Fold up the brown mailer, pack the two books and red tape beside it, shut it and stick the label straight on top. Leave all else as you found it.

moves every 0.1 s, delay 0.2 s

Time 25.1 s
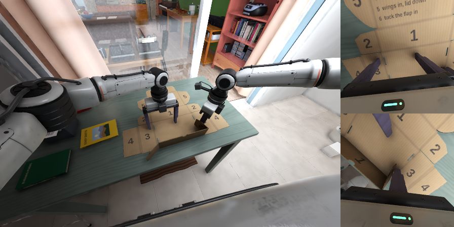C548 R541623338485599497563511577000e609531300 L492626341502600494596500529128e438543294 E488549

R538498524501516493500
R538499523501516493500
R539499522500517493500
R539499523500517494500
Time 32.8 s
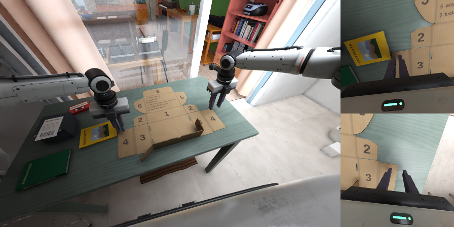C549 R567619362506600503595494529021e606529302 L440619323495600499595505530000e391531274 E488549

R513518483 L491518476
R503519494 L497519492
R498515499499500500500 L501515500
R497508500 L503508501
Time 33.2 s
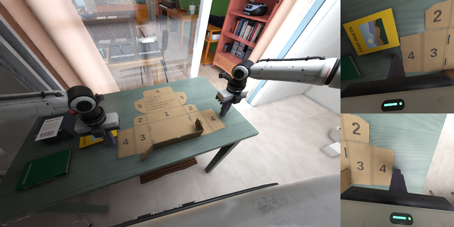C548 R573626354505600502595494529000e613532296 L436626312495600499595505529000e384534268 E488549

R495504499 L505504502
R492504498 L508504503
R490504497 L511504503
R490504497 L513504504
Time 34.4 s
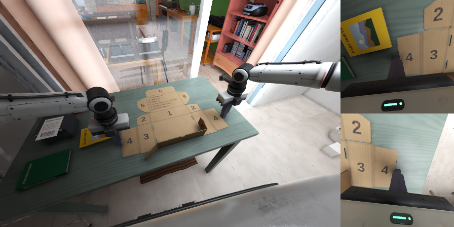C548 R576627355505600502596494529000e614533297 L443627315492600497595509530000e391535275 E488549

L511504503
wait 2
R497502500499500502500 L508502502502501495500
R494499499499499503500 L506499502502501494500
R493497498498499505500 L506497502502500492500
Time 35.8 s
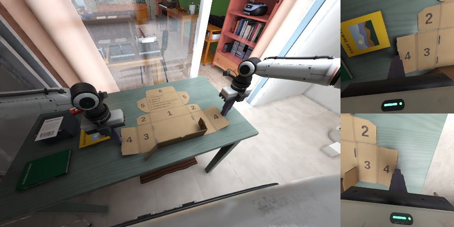C548 R573620354500600500596500529000e614530295 L444620315500600500596500530000e388531272 E488549

R487489496 L513488504
R501485500500500501500 L498485500500500499500
R513480508500500501540e505494494 L484479499500500499540
R507485523e490492507 L481485515
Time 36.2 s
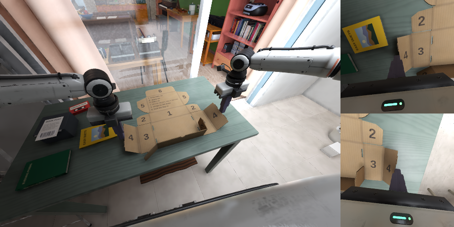C549 R569612352507600502595492529000e613527296 L449613316493600498595507529000e393527275 E488549

R493497537 L484497533
R486504544 L486504544e514504513
R485506543 L488505544e518503515
R482510535 L495510539
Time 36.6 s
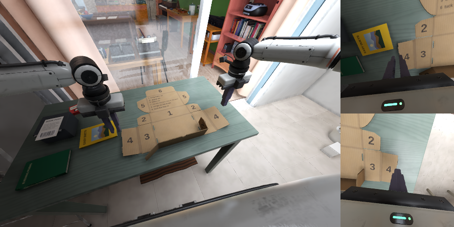C549 R570608364507600502595493529019e604526303 L441608325494600498595507530036e394527275 E488549

R477518525 L504518534
R473526511 L517526524
R473529498 L524529514
R483519495 L518519506
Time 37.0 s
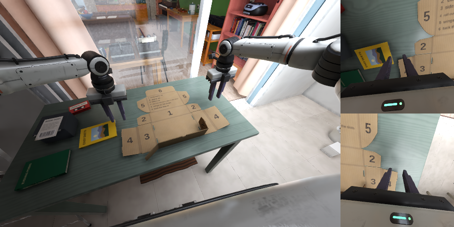C549 R561614377507600501595493529040e589531311 L441614341494600497595507530040e404532283 E488549

hold
hold
L500500500
R500500500
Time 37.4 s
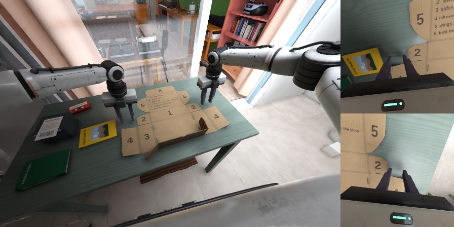C549 R555620376507600502595493529040e587533312 L447620343493600498595507529040e408535285 E488549

hold
R500502500 L500502500
R500511501500500501500 L502511500500500499500
R500520502499499502500e495508502 L503519499
R499517501e495506502 L504517500501500499500
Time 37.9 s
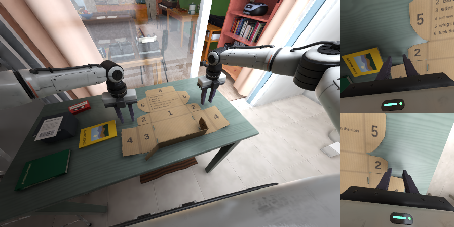C549 R555621376507600502595493529040e587535312 L447621343494600498595507530040e408537286 E488549

R496509500 L504510501
R492503498 L507503502
R489502497 L510502503
R490501497500500501500 L509501503500500499500
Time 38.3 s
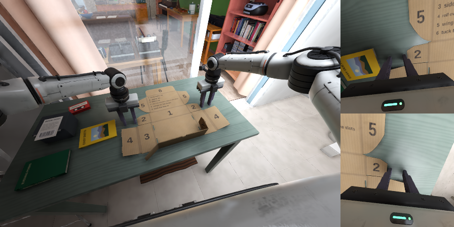C548 R555626377505600502595495530040e585536313 L448627344495600499595505530039e409539286 E488549

R493499498499500503500 L506499502500500497500
R493498498498499506500 L506498502502500494500
R492497498497499508500 L507496502503500492500
R491494497498500507500 L508493501502500493500
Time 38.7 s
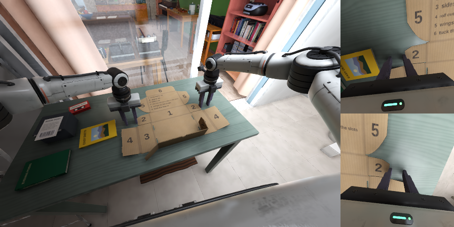C549 R553626376505600501595495530039e586536313 L450626344495600498595505530038e410539286 E488549

R490491497 L510490502e497494499
R490484497501499497500e500498500 L511483503499500502500e512487506
R488478496502499492500e490484503 L513477503497500508500
R483477494502500494500e488477503 L518475504498501506500
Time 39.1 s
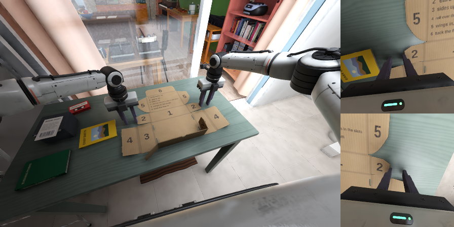C549 R552624376498600500595502530038e588536312 L450624344502600500595498530038e406539285 E488549

R480476494 L520476505
R490478497 L509477502
R504482501498500502500 L497481498501500498500
R506489502497500507500 L495490499502500493500
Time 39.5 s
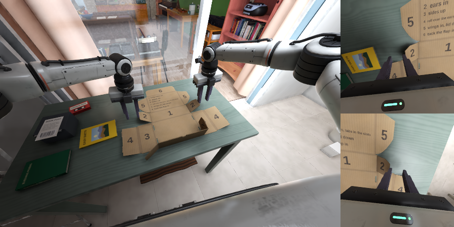C548 R548614375507600503595492530039e585529313 L455614346493600498595508530039e415533289 E488549

R498500499496500513500 L502500501504500487500
R494507498495500516500 L505506502505500484500
R493507498495500517500 L506507502505500484500
R494505498495500516500 L507506502505500484500e475511484
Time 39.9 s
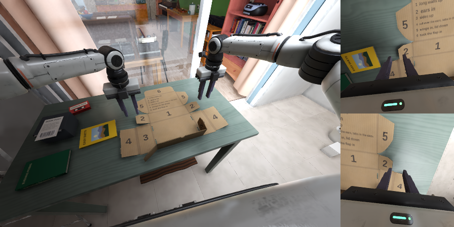C549 R548610374494600498595506530040e589531311 L455610346506600502595494530040e405533284 E488549

R495505498495500515500 L506505502505500485500
R496503499497500509500e501506500 L503503501503500490500
hold
hold
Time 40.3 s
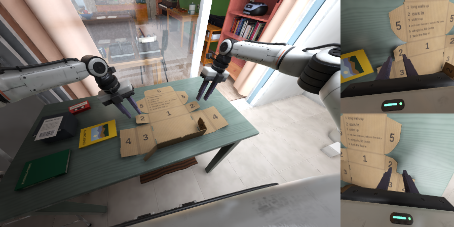C549 R545611374473596491591528529040e592536311 L457612346526596509592472529040e397537279 E488549

hold
hold
R494521498 L499521499
R488538496500499500500 L499539498500499500500
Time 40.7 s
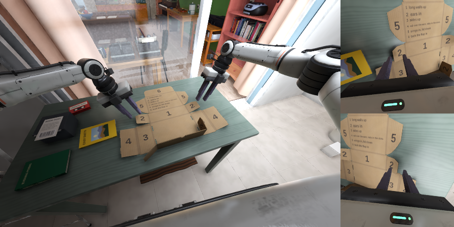C549 R545612374471595491591531529040e591536311 L458612346530595509591469528040e396538278 E488549

R485529496 L505530499
R486507496 L510507503
R488496495 L512496503
R490494497 L510495503
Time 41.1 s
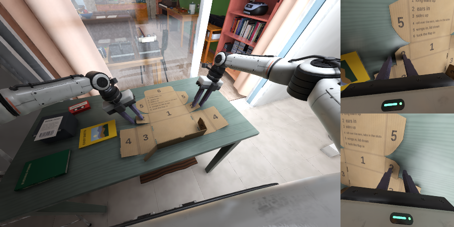C549 R539622372471595490590531530040e589541311 L460623346530595509590469529040e398544279 E488549

R491491498 L509491504
R488487496 L511486504
R479487493 L521485506
R470489489e493491503 L531487510e521492513
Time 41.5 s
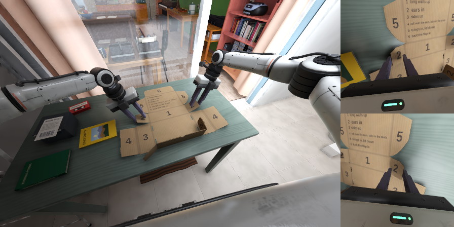C548 R536618371471595491591530530041e589539312 L463619348529595509591470530041e400542281 E488549

R465492488499500501500e489491504 L537491512
R465494488e488494504 L537494512
R468503489e487499504 L533503511
R473513491 L526513509
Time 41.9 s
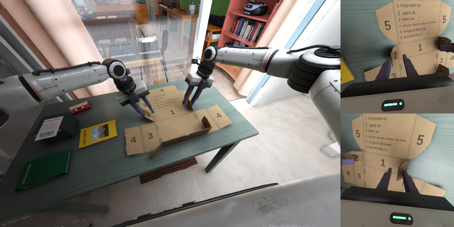C549 R522614366471595491591531529040e585535313 L477614352529595509591469529040e412540287 E488549

R481521493 L518521506
R488523496 L513522505
R494514498 L506514503
R499502500 L501503500
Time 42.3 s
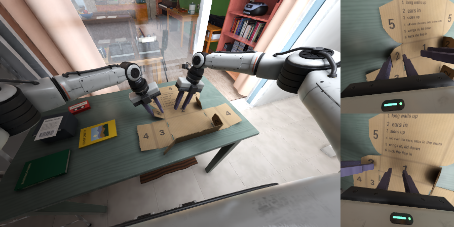C549 R513621363471595490590531529040e580539315 L486621355530595509590469529040e421544290 E488549

R507484503 L493484498
R514472505501500499500 L487471496500500501500
R517479506502500495500 L483479495498500506500e494480498
R516495506503500490500 L483495495496500511500
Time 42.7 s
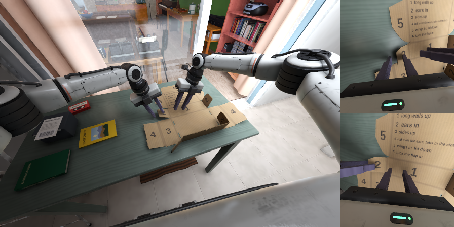C549 R514618364471595491591531529040e581538314 L485618354529595510590469529040e420544290 E488549

R516503507504500487500 L483503496496500513500
R516503507504500486500 L483504496496500513500
R516503506504500487500 L482503495495500513500
R516503506504500488500e489491502 L484502495495500512500
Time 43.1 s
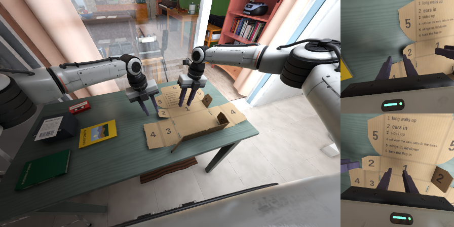C549 R522616367488599496594513531040e579532315 L476616352512599504594487531040e423537291 E488549

R510501504503500492500 L490502498498500508500
hold
hold
R500501500500500500460 L501500500500500500484
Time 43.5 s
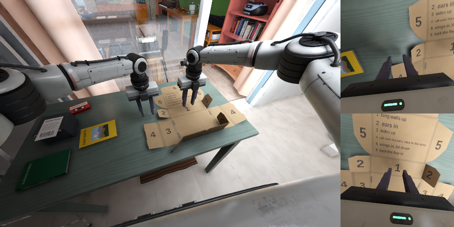C549 R527617369500600500595500531040e576530315 L472617351500600500595500531040e427536292 E488549

hold
hold
hold
hold
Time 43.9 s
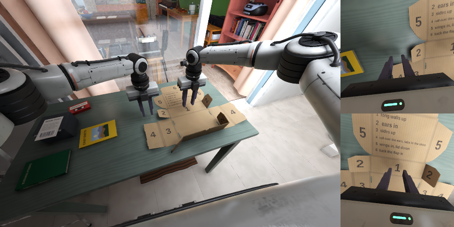C549 R527617369500600500595500531040e576530315 L472617351500600500595500531024e427536292 E488549

hold
hold
hold
hold
hold
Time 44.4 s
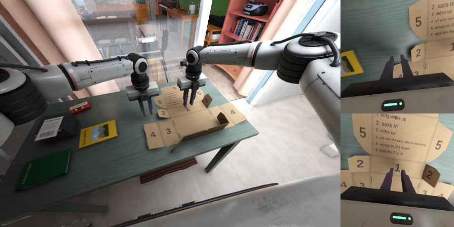C549 R527617369500600500595500531017e576530315 L472617351500600500595500531024e427536292 E488549

hold
hold
R503480501500500500540 L495489498501500495516
R509461503500500500540 L489481496503500489500
R521463507500500500540 L482484493505500486500
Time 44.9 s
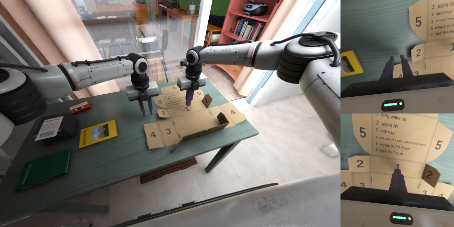C549 R527614369500600500595500531000e577529314 L471615351503600501595497531024e424536291 E488549

R534479511499500500540e516492494 L478495490505500486500
R543491514499500500529e518495493 L476502490504500487500
R546498514 L477503490503500488500
R546500515 L485502493502500492500
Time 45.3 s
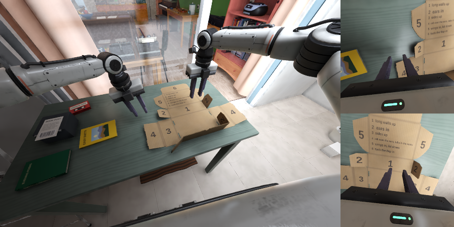C549 R541603373500600500595500531046e584524312 L462612347523597508592476530040e402537282 E488549

R543503515
R528510509
R511518503
R498524500
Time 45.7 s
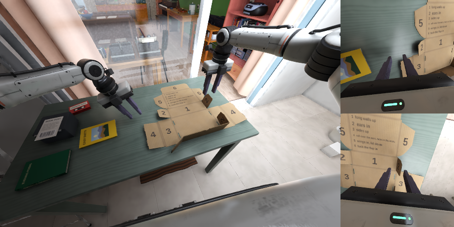C549 R558604378499600499595501531046e589527311 L458612346530595510590468529040e395539278 E488549

R494529499
R493530498e496511502
R493528498e495508502
R496517498
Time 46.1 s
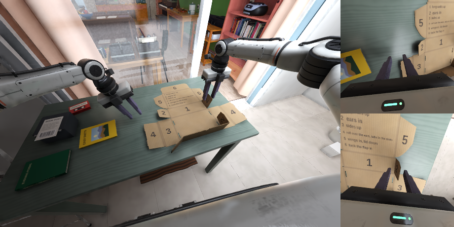C549 R557614378500600499595500531046e588532312 L458612346530595510590469529040e396539278 E488549

hold
hold
R500500500501500500460
R500500500500500500460
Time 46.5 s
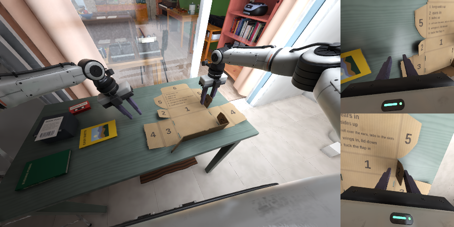C549 R555621377500600500595500531046e587534312 L458612346530595510590469529040e396539278 E488549

R500500500500500500460
R500500500500500500467
R500500500
hold
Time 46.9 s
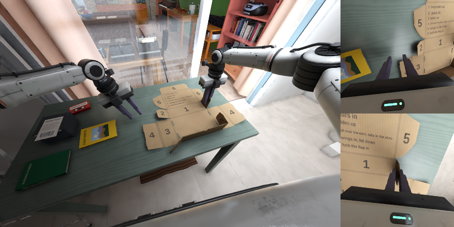C549 R555621377500600500595500531003e587534312 L458612346530595510590469529040e396539278 E488549

hold
hold
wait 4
R498500499
R488500496
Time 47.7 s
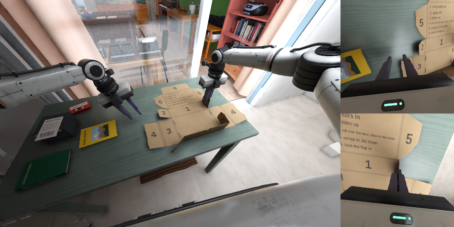C549 R555621377500600500595500531002e587534312 L458612346530595510590469529040e396539278 E488549

R476500492
R470500490
R470500490
R470500491
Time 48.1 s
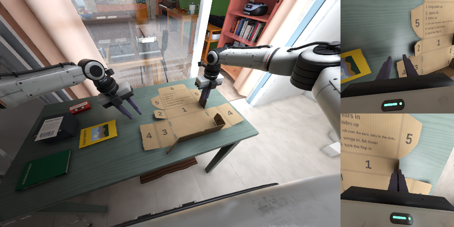C549 R547621375500600500595500531002e585534313 L458612346530595510590469529040e396539278 E488549

R470500490e487496503
R470500490e486496503
R472500491e486498503
R483500494
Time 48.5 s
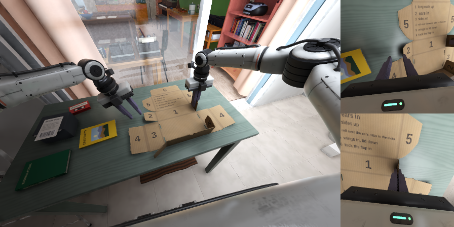C549 R535620371500600500595500531002e581533314 L458612346530595510590469529040e396539278 E488549

hold
hold
hold
hold
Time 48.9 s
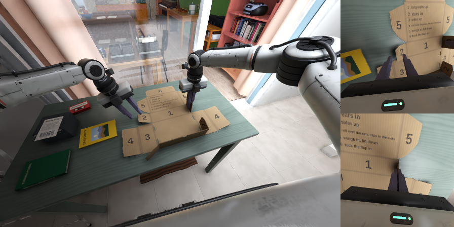C549 R529620369500600500595500531002e577532315 L458612346530595510590469529040e396539278 E488549

L503519501e504506503
L507534503e508513505
L511525504
L512506505500500500500
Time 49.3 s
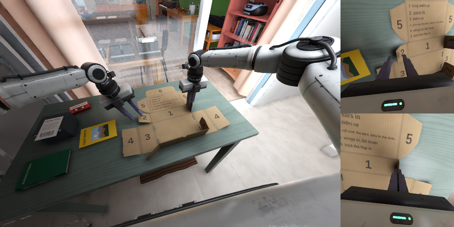C549 R529621369500600500595500531002e577532315 L460620346530595510590469529040e398542279 E488549

L512497504
R500500500500500500538 L511494503
L510490504
L512487504
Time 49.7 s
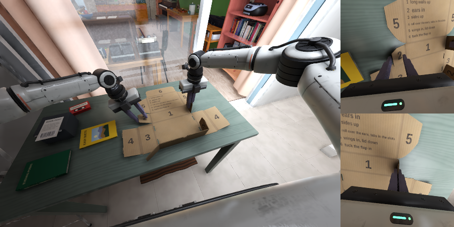C549 R529621369500600500595500531002e577532315 L465621348530595509590469529040e401543281 E488549

L518487506
R499499500500500501500 L522488507
R496496499498500506500 L522491507
R492492497496500511500 L520494507
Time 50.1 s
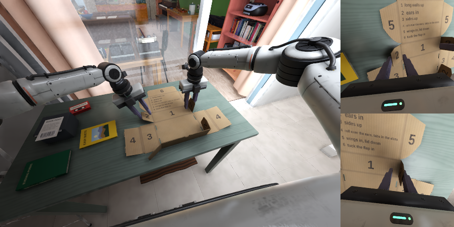C549 R529621369500600500595500531040e577532315 L471616350529595509590469529040e405541284 E488549

R490490495496500513500 L516497506
R489489495496500513500 L513500504
R489490495495500513500 L510502503
R489492495495500513500 L510503503e509498504
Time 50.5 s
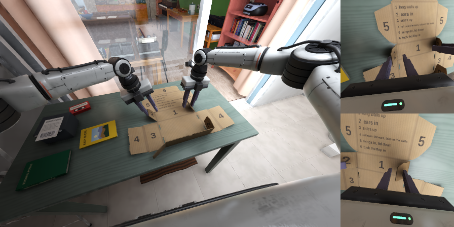C549 R525617367482598495593519530040e583534314 L479614353529595509590469529040e413541288 E488549

R484501494497500508500 L515509505
R480512493 L520515507
R480521494e489507503 L518521507
R487523496e491506502 L512522505
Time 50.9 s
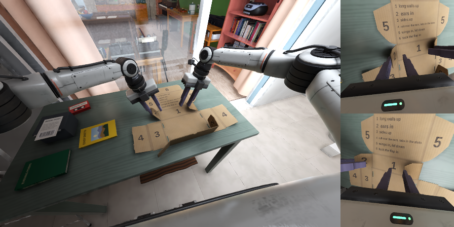C549 R519615365470595490590531529040e585536313 L484616354529595509590469529040e417540289 E488549

R494515498 L506514502
R499502500 L500503500
R507484502 L493484498
R514471504501500499500 L487471496500500501500
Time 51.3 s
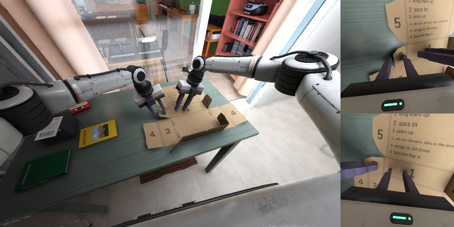C549 R515623364471595490591531529040e581539314 L489623355530595509590469529040e424545291 E488549

R516479506502500495500 L483479495498500506500
R516495507503500490500 L483495495496500510500
R516504507504500487500 L483503496496500513500
R517503507505500486500 L483503496496500513500
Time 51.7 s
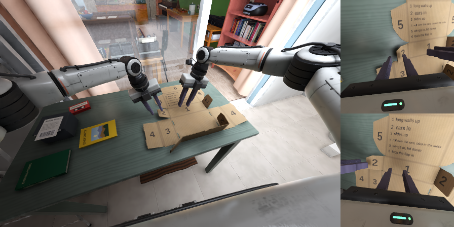C548 R521615366478597493593523530040e582534314 L483615354522597507593477530040e422539291 E488549

R517502506504500487500 L483503495495500513500
R515502506504500488500e489491502 L484503496495500513500e519494503
R510502504503500492500 L490502498e511495502
L497500499500500503500
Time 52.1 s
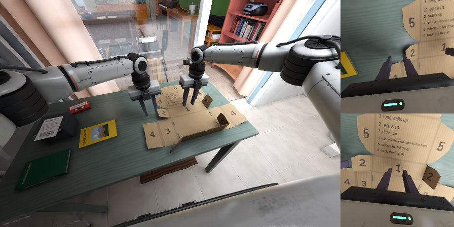C549 R528616369495600498595505531040e580532314 L476616352505600501595495531040e427538292 E488549

L499501499500500501500
R500501501500500500460 L501500500500500500484
hold
R499500500 L500500500
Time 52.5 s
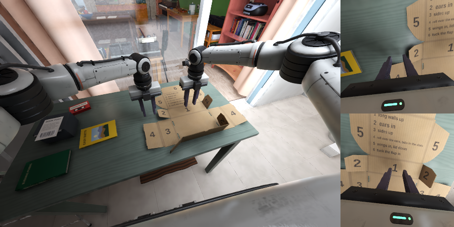C549 R529617369500600500595500531040e578530315 L474617352500600500595500531040e430537292 E488549

hold
hold
hold
hold
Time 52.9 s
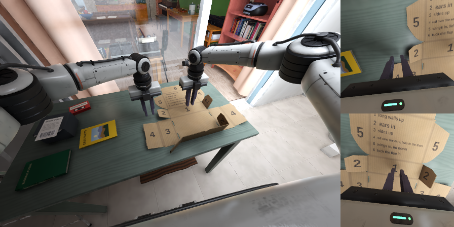C549 R529617369500600500595500531009e577530315 L474617352500600500595500531024e430537292 E488549

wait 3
R503481500499500503540 L507497480500501500500
R507464502498500505500 L516496462500502500500
R518464504498501507500 L528500463
R529477507497501507500 L539508476e518500504
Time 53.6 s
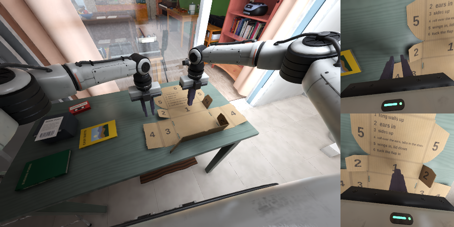C549 R530614369498600500595502531000e579529314 L476617348500600500595500530024e427536291 E488549

R538490510497500506500 L542516494e535507507
R541496511498500506500 L536520508
R542499510498501506500e518504493 L520520508
R540502509498501506500 L507518503
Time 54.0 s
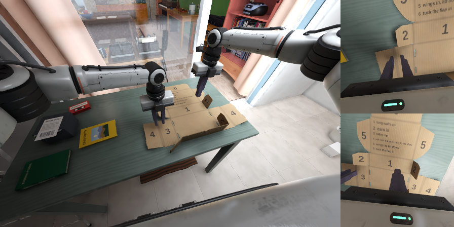C549 R541602372488599496595512530000e588527311 L490619338500600500596500529024e432535293 E488549

R527509507498500505500 L500514501
R512518503498500505500 L499511501
R499526500499500505500 L499509500
R490528498499500504500 L499509500
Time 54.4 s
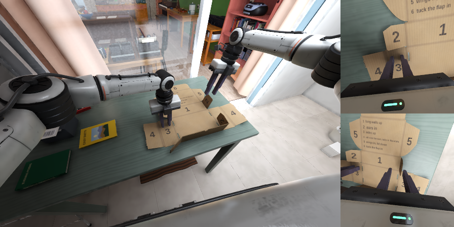C548 R557604376479598494593522529040e594531309 L496626340500600500596500529024e440541293 E488549

R479519495498500504500
R470508492499500504500
R470508492
R475515493e495502502 Le500504500
